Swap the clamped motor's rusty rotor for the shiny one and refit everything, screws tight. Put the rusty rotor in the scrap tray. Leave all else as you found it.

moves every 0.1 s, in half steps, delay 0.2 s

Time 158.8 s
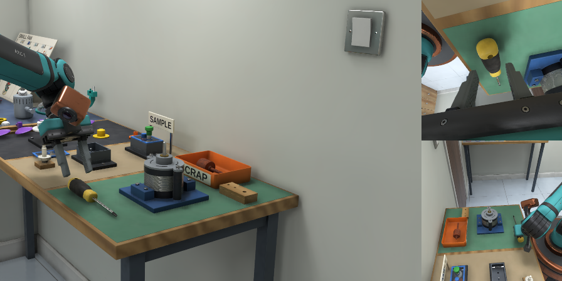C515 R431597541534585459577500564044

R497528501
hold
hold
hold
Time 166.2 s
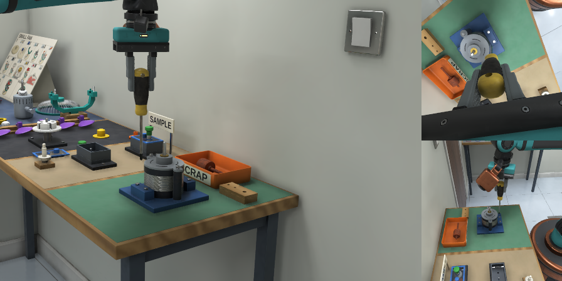C515 R468543539501600500415501447031

R510478553500356500500
R510478550500362500500
R507482543500382500500
R505486532500408500500
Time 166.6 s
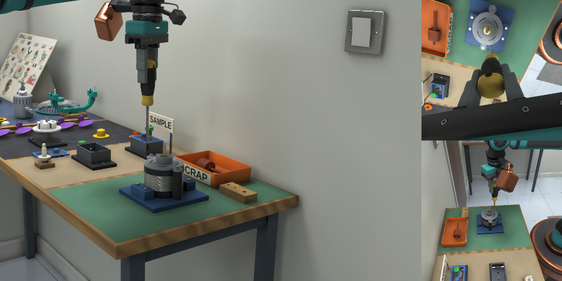C515 R470540547500600500481500402031

R501492520500444500500
R499494509
hold
hold
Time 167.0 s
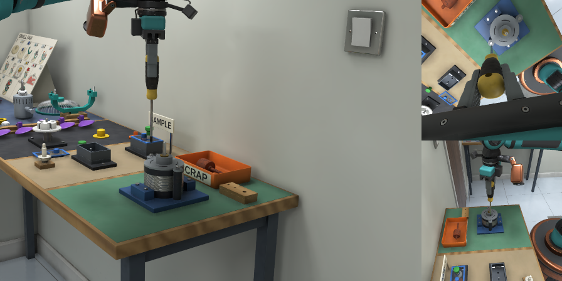C515 R471538552500600500522500402031

hold
R496514499
R496530499
R496542499
R497542501500506500500
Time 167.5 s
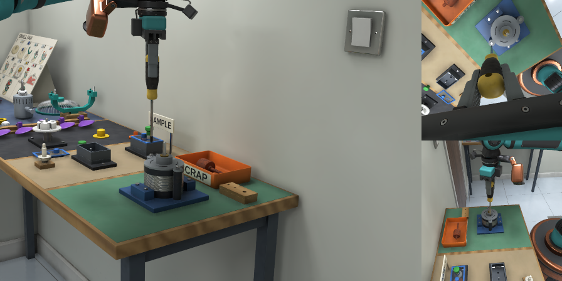C515 R471540552500600500522500403031

R497532501500544500500
R496518502500588500500
R496508502500622500500
R496502502500636500500
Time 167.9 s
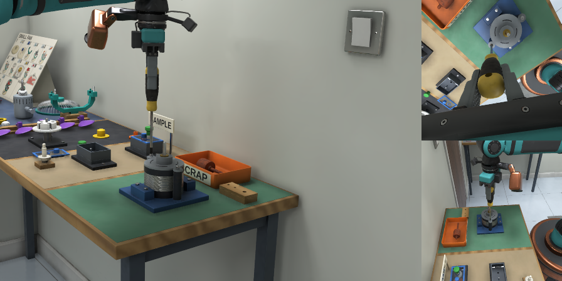C515 R471545552500600500503500400031

R497502501500640500500
R499502502500642500500
R497502501501642498500
R499502502500642500500
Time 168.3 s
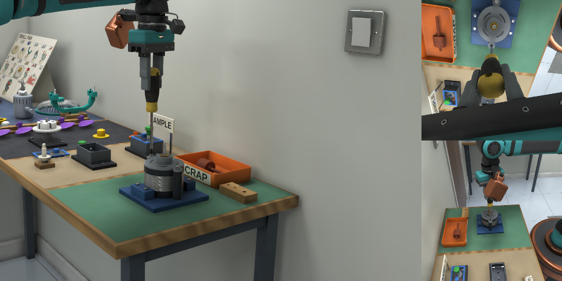C515 R471546552500600500439500421031

R498502499501640498500
R500502500500640500500
R498502499501640498500
R498502499500642500500
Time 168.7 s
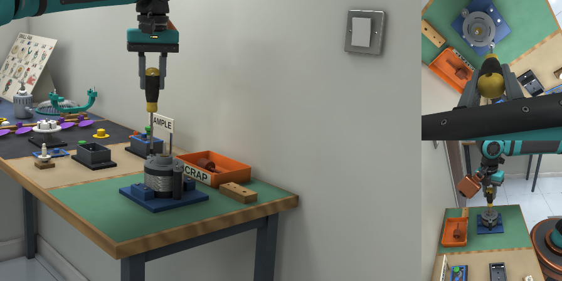C515 R471546552500600500400500499031

R498502499500642500500
R499502497500642500500
R499502497500642500500
R498502496500640500500
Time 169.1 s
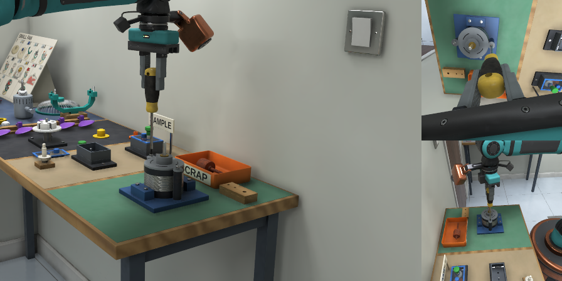C515 R472546552500600500430500572031

R497502498500640500500
R497502498500640500500
R497502498500642500500
R497502498500642500500
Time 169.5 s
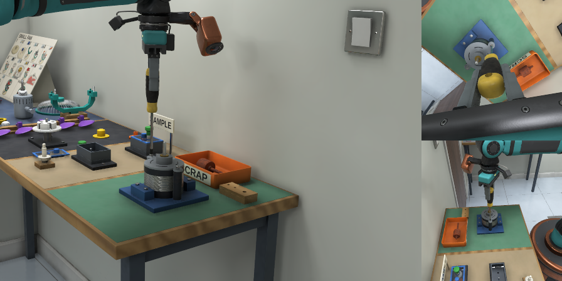C515 R472546552500600500503500600031

R495502497500642500500
R495502497500642500500
R495502497500642500500
R494502498500638500500
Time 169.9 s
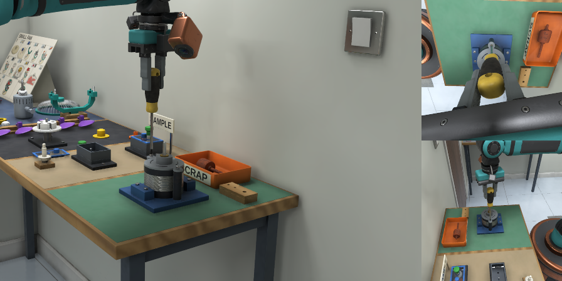C515 R472546551500600500575499566031

R496502499500604500500
R496502499500560500500
hold
hold
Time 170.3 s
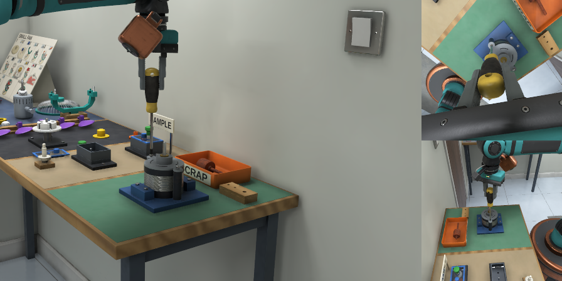C515 R471546551501600500600499508031

hold
R498502499500500500500
hold
R498500499500498500500
R496496499500492500500
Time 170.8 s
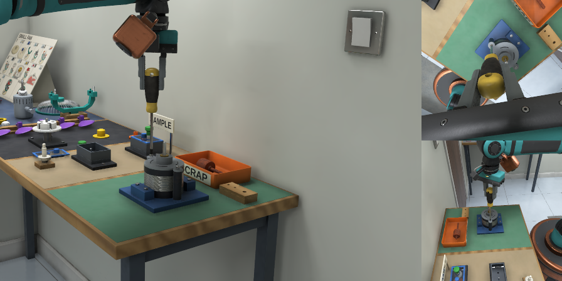C515 R471546551500600500600500505031

R496494499500472500500
R498492499500432500500
R498494499500394500500
R500498500500368500500
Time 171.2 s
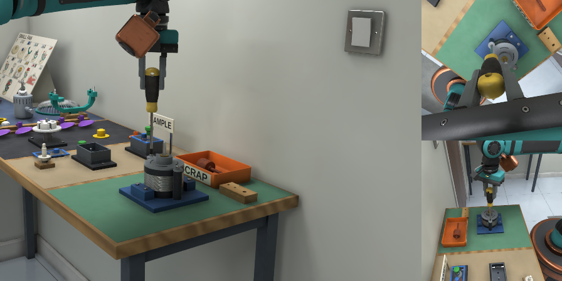C515 R471545551500600500598500519031

R499500502499358497500
R499500502501356498500
R498498503501354498500
R496498502500354500500
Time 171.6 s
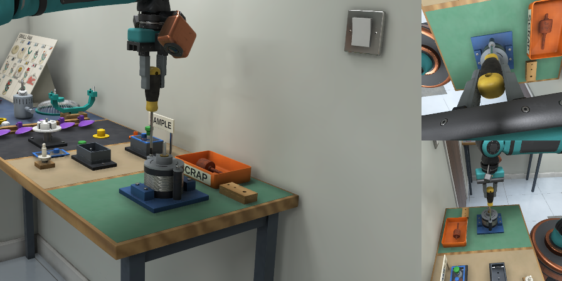C515 R472545552500600500557500582031

R496498502500354500500
R496500502500354500500
R496500502501354498500
R496500502501354498500
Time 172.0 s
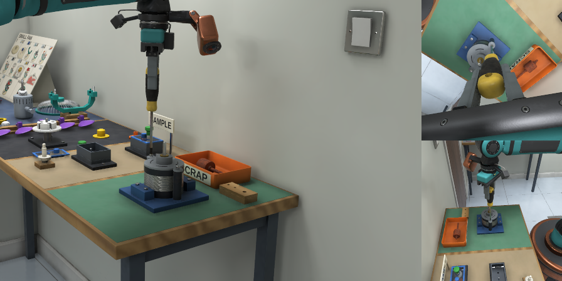C515 R472545552500600500478500597031

R494498501501354498500
R494498501500354500500
R493498500500354500500
R494500498500354500500
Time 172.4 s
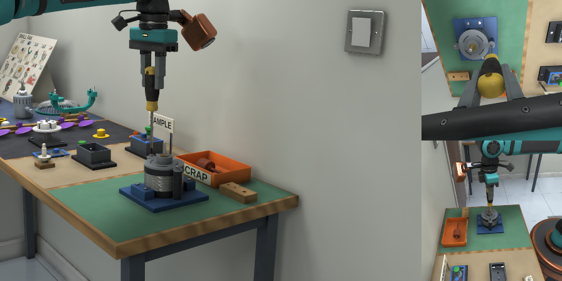C515 R472545552501600500413501549031

R494500498500354500500
R494498498499354502500
R494498498499352502500
R494498498499352502500
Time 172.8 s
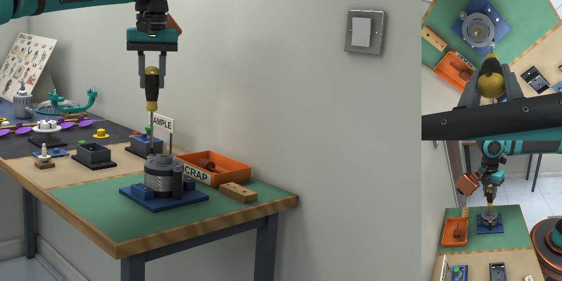C515 R471545552501600500405501468031

R495500497500354500500
R495500497500354500500
R498504496498356499500
R497508498498372499500
